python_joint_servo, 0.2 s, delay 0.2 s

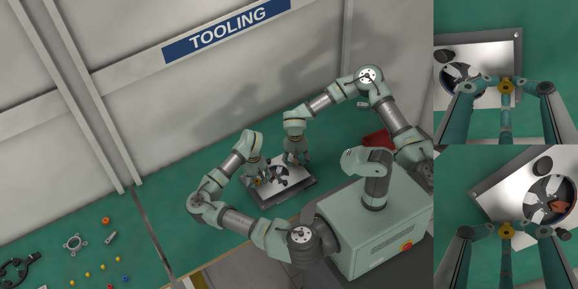R joints 107 13 -115 100 -99 79 -151, 468 -24 62, 0 0 -100, 87 48 0, 26, tips 0 -20 146, 19 10 146, -18 12 147. L joints 79 35 -75 109 -141 125 143, 470 152 62, 0 0 -100, -43 90 0, 25, tips 0 21 147, 18 -10 146, -18 -10 146. Torso joints 283. Base. Camera -482 547 1535, 62 -18 -76, -45 -88 -16
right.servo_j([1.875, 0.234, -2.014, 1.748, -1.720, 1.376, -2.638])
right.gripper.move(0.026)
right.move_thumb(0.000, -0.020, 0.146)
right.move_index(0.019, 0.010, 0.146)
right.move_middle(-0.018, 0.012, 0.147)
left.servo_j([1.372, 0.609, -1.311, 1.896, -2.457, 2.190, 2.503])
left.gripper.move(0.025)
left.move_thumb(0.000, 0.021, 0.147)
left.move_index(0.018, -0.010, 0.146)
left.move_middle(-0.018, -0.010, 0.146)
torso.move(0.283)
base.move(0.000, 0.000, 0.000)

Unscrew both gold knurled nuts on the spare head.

right.servo_j([1.854, 0.240, -1.984, 1.744, -1.752, 1.415, -1.942])
right.gripper.move(0.033)
right.move_thumb(0.000, -0.023, 0.146)
right.move_index(0.021, 0.011, 0.146)
right.move_middle(-0.020, 0.014, 0.147)
left.servo_j([1.446, 0.623, -1.414, 1.893, -2.341, 2.068, 1.878])
left.gripper.move(0.033)
left.move_thumb(0.000, 0.024, 0.146)
left.move_index(0.021, -0.011, 0.146)
left.move_middle(-0.020, -0.012, 0.146)
